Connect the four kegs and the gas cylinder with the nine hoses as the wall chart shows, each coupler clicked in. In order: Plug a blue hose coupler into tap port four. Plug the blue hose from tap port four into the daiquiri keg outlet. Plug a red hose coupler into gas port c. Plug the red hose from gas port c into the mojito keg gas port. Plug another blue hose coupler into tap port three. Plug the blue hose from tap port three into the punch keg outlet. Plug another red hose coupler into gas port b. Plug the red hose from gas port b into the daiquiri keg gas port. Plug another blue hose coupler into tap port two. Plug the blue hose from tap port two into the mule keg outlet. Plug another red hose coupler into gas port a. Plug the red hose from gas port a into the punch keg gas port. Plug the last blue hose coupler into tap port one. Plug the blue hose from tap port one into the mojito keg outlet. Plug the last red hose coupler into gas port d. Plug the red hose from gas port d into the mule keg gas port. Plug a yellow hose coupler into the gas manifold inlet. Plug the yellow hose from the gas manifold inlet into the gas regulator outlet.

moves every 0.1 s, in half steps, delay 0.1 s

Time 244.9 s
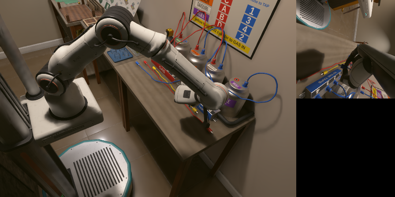C546 R559676422545566561413518545001t524550654i526581656m509564589r486561579l469560572e477565388

R498480545535532492500
R498482545532532492500
R501486546528532493500
R503486549525532493500
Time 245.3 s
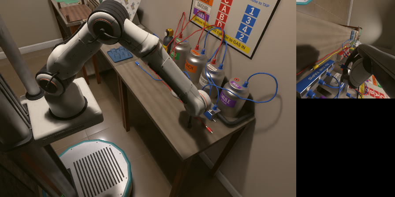C546 R560671432563549560427509568001t524550654i526581656m509564589r486561579l469560572e473561388

R504488550521532494500
R507488551518530493500
R510492551516528495500
R513494551513528494500
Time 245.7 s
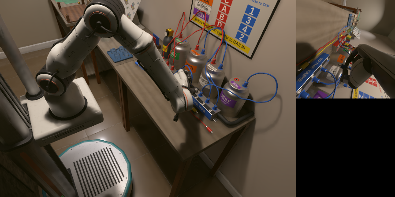C546 R564669443577539550445501583001t524550654i526581656m509564589r486561579l469560572e471558392

R514496553509528495500
R516500552506526495500
R520504553506524495500
R524506555505522496500
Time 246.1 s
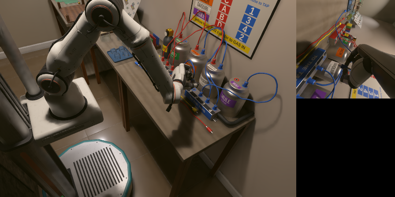C546 R569669453587534536462498593001t524550654i526581656m509564589r486561579l469560572e470558400

R528510557502522496500
R532516559502522496500
R531516552502518496500
R525514541500514497500
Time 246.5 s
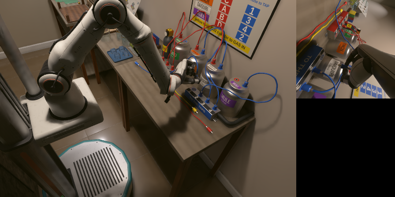C546 R577672464592532523477497597001t524550654i526581656m509564589r486561579l469560572e473561409

R513506523
R502500509
R498498501502500499500
Rt503512495i503486493
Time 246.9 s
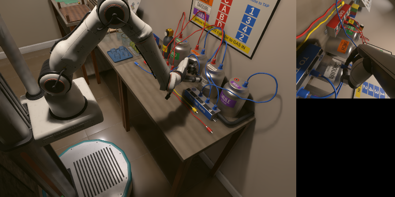C546 R579673467593531520480497598001t524550654i526581656m509564589r486561579l469560572e474562412

Rt503508497i502490495m500501499r500501499l500500499
Rt502507498i501492496
Rr500500499
Rm500499500l501500501
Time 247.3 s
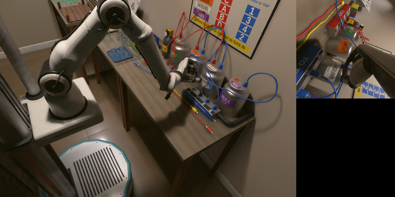C546 R579674467593531520480497598003t525549655i526581656m509565588r486562578l468560571e474562412

R500496497
hold
hold
hold
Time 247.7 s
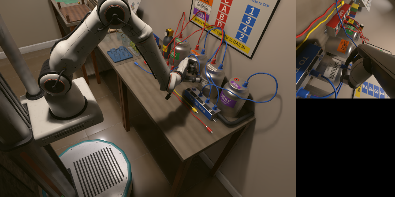C546 R579673467593531520480497598002t525549655i526581656m509564588r486561579l469560572e474562412

hold
R497532500498500501500
R497564500495500504500
R496580501495500504500m500500501r499500500
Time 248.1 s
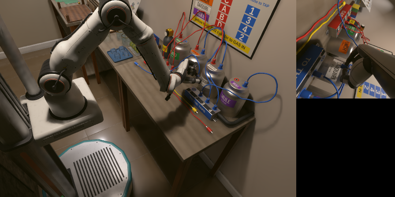C546 R579681467592533519480498598002t525549655i526581656m509564588r486561579l469560572e478566413

R496570501495500504500
R494552499t502509496i502491495
R497528500t502510496i502489495
R499514498t501512495i502488494
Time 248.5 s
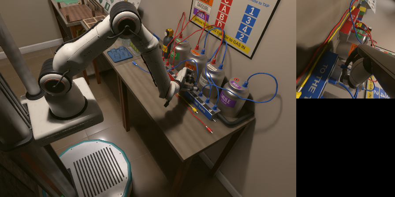C546 R579692467592535519480500598002t526549654i526581656m509564589r485561579l468560572e483573414

R499510498t501508497i502492496m500500499
R497508500t501506498i501493497
R497508500
R496508498t501507497i501492496
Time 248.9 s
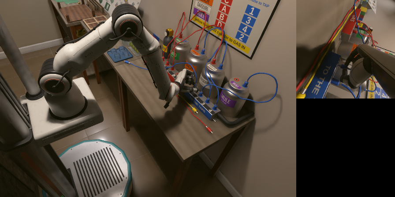C546 R579694468592535519480500598002t525549655i526581657m509564588r485561579l468560572e484575414

Rt501509496i502491495m500500501
Rt501510496i502489494
Rt502511496i502488494
Rt502515494i503485492
R497506497t502516493i503484491
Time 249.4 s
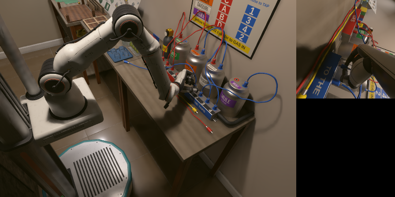C546 R579694468592535519480500598002t525549654i526581657m509564589r485561579l468560572e484575414

R497508497t503517493i504483491
R497510497
R498510494
R497516493i499482490
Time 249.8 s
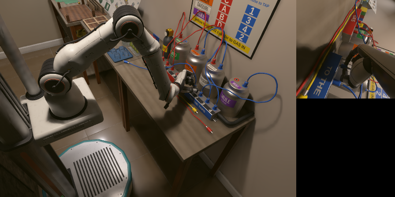C546 R579695468592534519480499598001t526551654i531582657m509564589r485561579l468560572e485576414

R497520493
R498520494
R499520496
R498522494
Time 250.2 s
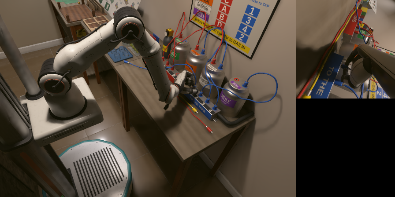C546 R579697467592535519480499598001t523551654i526582657m509564589r485561579l468560572e486577414

R499520493
Rt504516493
hold
hold
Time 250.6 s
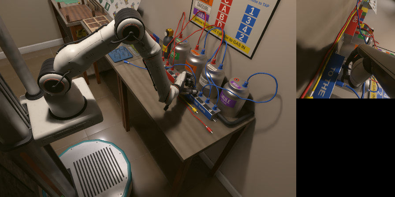C546 R579698467592535519480499598001t522551654i526582657m509564589r485561579l468560572e486578414

R497508497t503508497i502491496
R497500500t501500500i500499500l500500501
R494498499t500499500i500501500l500500501
R490498498t500499500i500501500l501500500
R478494495t500499499i500501499l501500500
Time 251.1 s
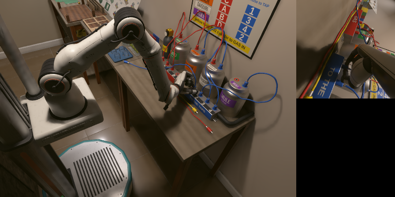C546 R578698467592535519480500598004t522549655i525584658m509564589r485561579l468560573e485577414

R466490489t500498499i500502499
R456486471498504501500t501493500i499507499m500499506r500498505l501497503
R451484452497508505500t502495501m500499508l500499505
R434478437494506505500t502496501m499499508r501497510l501498506
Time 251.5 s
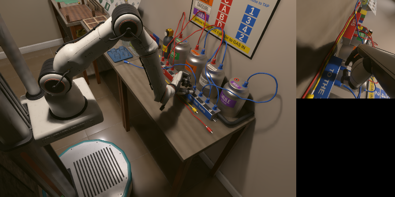C546 R570696463592536517482500598010t522545654i525588656m509563592r485560582l468558574e482571412

R415474435486502501500m499500508r500499506l501499503
R404476454471490490500m500499508r500500505l502497505
R403478481458478480500m500500503r500500503l501498504
R407484506455468472500m500500503r500500503l501498504
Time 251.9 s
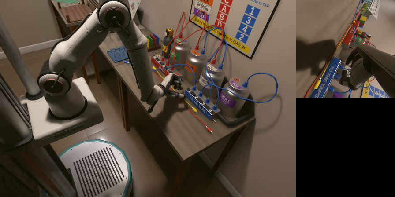C546 R552691452592535515478516596013t524542655i524591656m509562603r486558590l470556580e471558408

R419486527456462471500m500500502r500500503l500500503
R430492544457456468500r500499502
R440492550460454466500
R449496554463452463500r500499501
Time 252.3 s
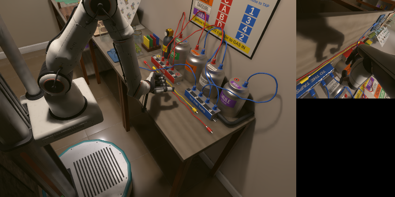C546 R535688459592521533461552576013t524542655i524591656m509561605r486558593l469555584e463553411

R453496556466452464500
R457496555467452462500
R460496553469450461500
R462498551470450460500
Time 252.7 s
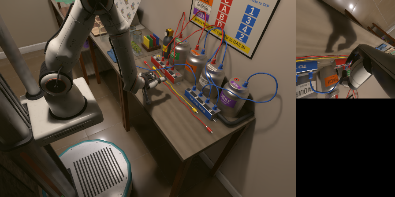C546 R525687473579508561459581542013t524542655i524591656m509561605r486557594l469555584e460552416

R463498550470450460500
R463496550472450459500
R465494549475448456500
R465496549475448456500
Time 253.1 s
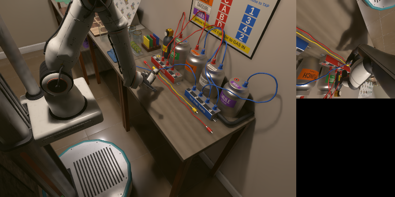C546 R515686486552503585478597510013t524542655i524591656m509561605r486557594l469555584e459551420

R466498550476448455500
R466496550478448454500
R468496549481448454500
R466494550482448453500
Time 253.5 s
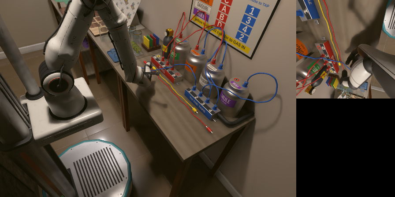C546 R506686497517507598513599491013t524542655i524591656m509561605r486557594l469555584e457551424

R466494550481446451500
R468494549484446451500
R467494552486446450500
R467494552486446450500
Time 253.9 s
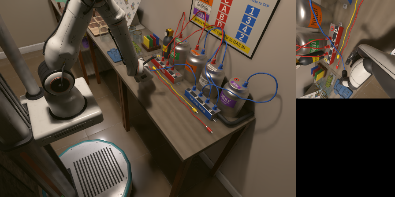C546 R498686509481521596552585492013t524542655i524591656m509561605r486557594l469555584e454552428

R466492553487446449500
R466492550488446450500
R466494553490444449500
R465494556490446449500
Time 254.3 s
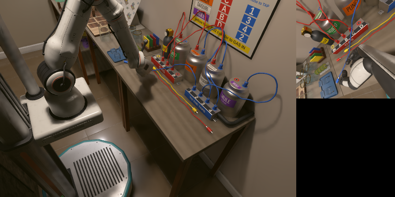C546 R489686520456543579580559513013t524542655i524591656m509561605r486557594l469555584e451551432

R462498558491444448500
R461500557494446451500
R461506557494446451500
R461514560494444451500
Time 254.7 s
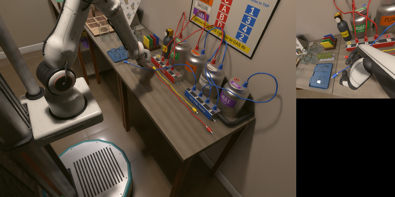C546 R481687531448566554584528546013t524542655i524591656m509561605r486557594l469555584e448553438

R459526561492442452500
R461544557492444452500
R466562548491446453500
R480568529491456463500
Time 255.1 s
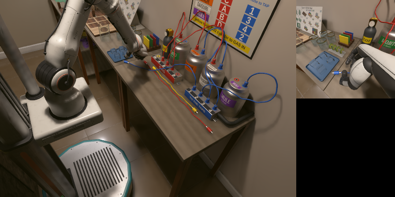C546 R473696543459587527563505578013t524542655i524591656m509561605r486557594l469555584e447559449

R490562513493466472500
R498536501496482485500
R500510497
hold
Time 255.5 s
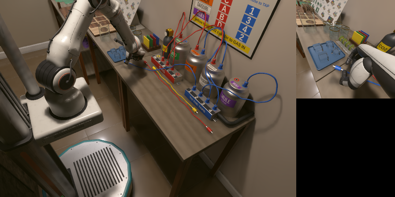C546 R472708546470594514544501590013t524542655i524591656m509561605r486557594l469555584e448565455

hold
hold
R480506503503504500500
R461514509503508500500
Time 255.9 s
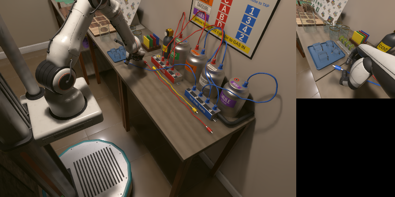C546 R472708546470594515545500589013t524542655i524591656m509561605r486557594l469555584e448565455

R461522509
R477524506
R490520500
R496512495500498500500
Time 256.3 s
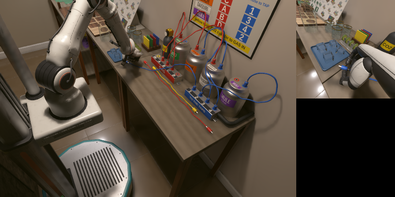C546 R465713548470594517548500588013t524542655i524591656m509561605r486557594l469555584e446567459

R498504491500490500500
R501502492500482500500
R502504493500486500500
R501506494
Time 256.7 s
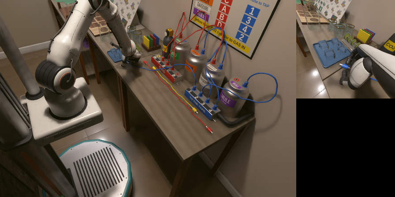C546 R465714547469594514540500592013t524542655i524591656m509561605r486557594l469555584e448569459

hold
hold
R499500498t500502500i500498500
R499502498t500504500i500496500
hold
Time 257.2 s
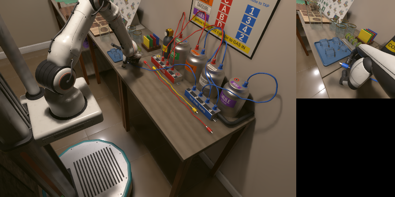C546 R465715547469594513539500592010t524544654i525590656m509561605r486557594l469555584e448569459

Ri500496501
Rt500502501i501496501
Ri501496500
Rt500503500i501495500
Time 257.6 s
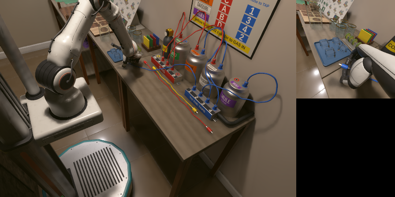C546 R465715547469594514539500592005t525547654i526585657m509562605r486557594l469555584e448569459

Rt500503500i500495500
Ri499500500
Rt500504498i500495497m500500499r500500498l501500499
Rt501511495i502489494m500500496r500500496l501501496
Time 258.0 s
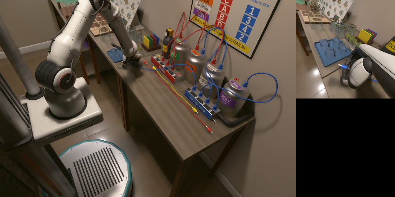C546 R465715547469594513539500592003t525549654i525583656m509562605r486557594l469555584e448569459

Rt501515492i503484491m500500495r500500496
Rt501515493i503485492m500500495r500500496l501501496
Rt501516493i503484492m500500495r500500496l501501497
Rt501511496i502488495m500500496r500501496l501501497
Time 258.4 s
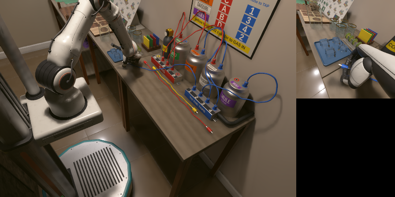C546 R465715547469594513539500592000t525550653i526581655m509562598r486557588l470557579e448569459

Rt501512496m500500496r500501496l500501497
Rt502514495i503486493m500500496r500501496l500501497
R500496497t502515493i503484491m500500496r500501496l500501497
R499490498m500500496r500501496l500501497
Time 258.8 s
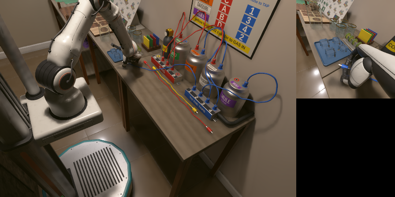C546 R465715547469594513539500592000t525550653i526582656m509562593r486558583l470558575e448569459

R499480498t502514494i503486492m500501497l500501497
R499472498t501509497i502490495m500501497r499501497
R500464497t500505498i501493497m500502498r499502498l500501498
R499462496m500502498
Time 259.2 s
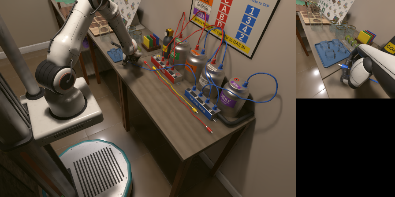C546 R465710547469594514539500592002t525550654i526582656m509563589r486559580l469559572e447566457

R499474496t501507497i502492496r500502499
R499490498500498500500t501507498i501493497
Rl500500501
Rm500499501
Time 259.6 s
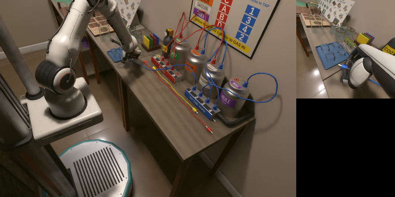C546 R465707547469594513539500592003t525549654i526582656m509565588r486561579l469560571e446564455

hold
hold
R499498496
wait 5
R502468496503500497500
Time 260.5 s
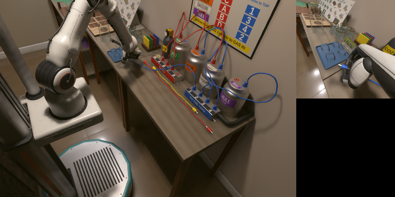C546 R465707547469594513539500592002t525549654i526582656m509564589r486561579l468560572e446564455

R507436492504496492500
R515410483502488480500t501508497i502492496
R521402472496480470500t501509496i502490495
R531398465494480464500t501511495i502488494
